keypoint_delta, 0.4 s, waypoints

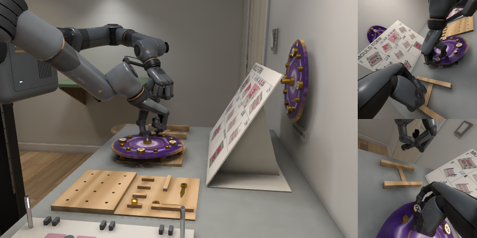R -79 285 902, 0 100 -1, 83 0 56, 8, tips 17 29 108, 25 61 109, 6 45 63, -14 43 56. L -71 212 1061, -1 100 0, -68 0 74, 0, tips 35 -47 87, 22 -34 117, 6 -44 76, -13 -40 68. Base. Camera 313, 0 25 97, 100 0 0

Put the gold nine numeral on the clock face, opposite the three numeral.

R500501500496499498504499503t500498500i500503500m500500500r500500500 L500500500500499499501499499t493505495i501488505m500500499r500500499
